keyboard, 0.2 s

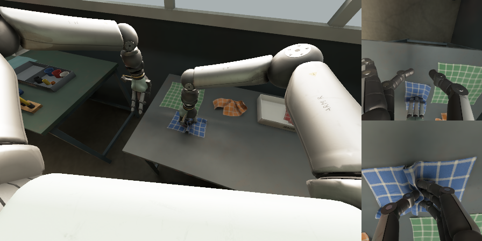R 39 600 386, 0 100 1, -95 -1 32, 3, tips 0 -14 144, 23 1 145, 0 7 147, -23 -3 145. L -190 485 466, 0 100 1, 30 -1 95, 30, tips 0 25 145, 23 -99 132, 0 -23 146, -23 -103 129. Base. Head 5 56. Camera 1440, 0 83 56, 100 0 0

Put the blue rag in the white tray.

R> r13 s1 x3
